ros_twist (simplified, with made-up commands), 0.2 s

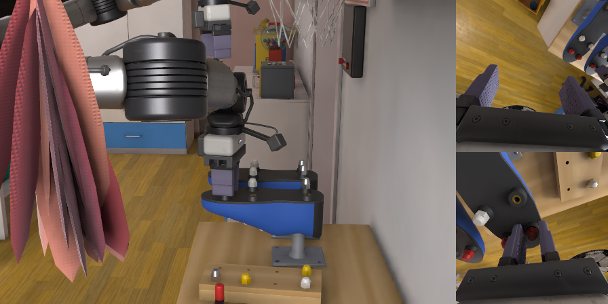R 517 -33 152, 0 0 -100, -41 -91 0, 22. L 544 297 361, 5 -4 -100, 13 -99 4, 94. Camera 375 -1044 500, 14 95 -27, 99 -15 -1

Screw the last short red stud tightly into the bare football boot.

right_twist: {linear: {x: -0.001, y: 0.000, z: 0.002}, angular: {x: 0.00, y: 0.00, z: 2.23}}
right_gripper: {position: 0.022}
left_twist: {linear: {x: 0.000, y: 0.000, z: 0.000}, angular: {x: 0.00, y: 0.00, z: 0.00}}
left_gripper: {position: 0.094}
